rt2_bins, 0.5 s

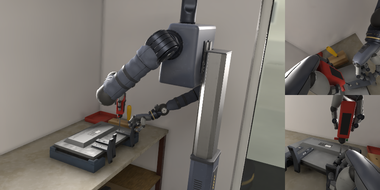R 358 -118 119, 14 60 -79, 97 8 24, 1, tips 19 34 107, 19 55 109, 6 45 63, -10 43 56, -22 41 51. L 447 -120 243, -1 -1 -100, -25 97 -1, 36, tips 14 -22 124, 21 -73 125, 5 -73 125, -13 -70 122, -28 -69 109. Base. Camera -423 1335 794, 43 -86 -27, -88 -47 7

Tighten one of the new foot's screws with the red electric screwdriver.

0 128 128 128 128 128 128 255 128 128 128 128 128 128 128 128 128 128 128 128 128 128 128 128 128 127 128 128 128 199 129 128 128 128 128 128 128 128 128 128 128 128 128 128 128 128 128 128
